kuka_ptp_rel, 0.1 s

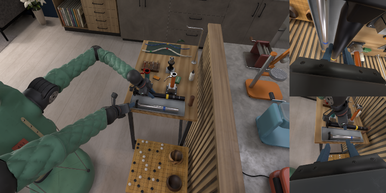R joints 131 -1 -119 114 18 -9 -102, 542 383 207, 12 81 -57, 86 20 47, 50. L joints -19 77 27 128 55 -82 41, 616 597 95, 54 22 -81, -21 97 12, 31. Torso joints 503. Camera 855 -146 1051, -23 58 -78, 93 38 0

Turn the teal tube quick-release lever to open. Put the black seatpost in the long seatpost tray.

L: PTP_REL {A1 -0.10, A2 -0.16, A3 -0.09, A4 -0.01, A5 -0.21, A6 0.12, A7 -0.04}
L: GRIP(0.2)
